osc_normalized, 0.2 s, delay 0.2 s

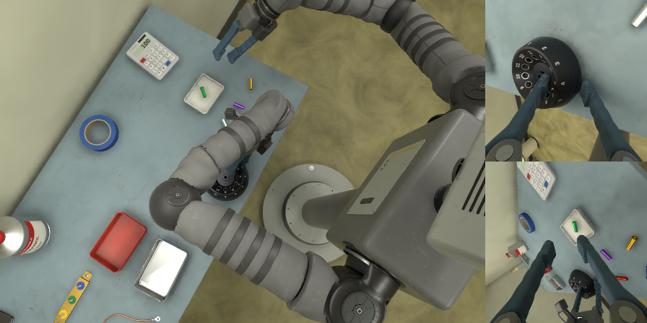R 603 -87 139, 30 64 -71, -45 -56 -70, 39. L 396 124 34, 5 52 -85, -8 -85 -52, 51. Camera 290 233 1021, 10 -12 -99, -79 -61 0

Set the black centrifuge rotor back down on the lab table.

[0.000, 0.000, 0.000, 0.000, 0.000, 0.000, 0.38, -0.002, -0.050, 0.155, 0.000, 0.000, 0.000, 0.05]
